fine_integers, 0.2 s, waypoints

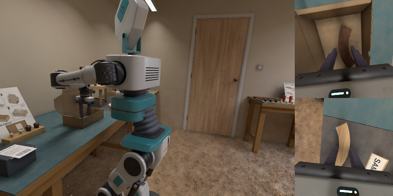R 455 -465 15, 0 1 -100, 96 26 0, 39. L 480 -28 29, 0 0 -100, -99 -16 0, 54. Base. Camera -419 777 434, 43 -88 -20, -89 -45 5
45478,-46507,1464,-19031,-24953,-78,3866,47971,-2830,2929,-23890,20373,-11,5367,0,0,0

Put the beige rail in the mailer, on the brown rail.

45465,-46507,1460,-19037,-24952,-61,2898,47894,-2893,6529,-23896,20365,12,5367,-2,2,0
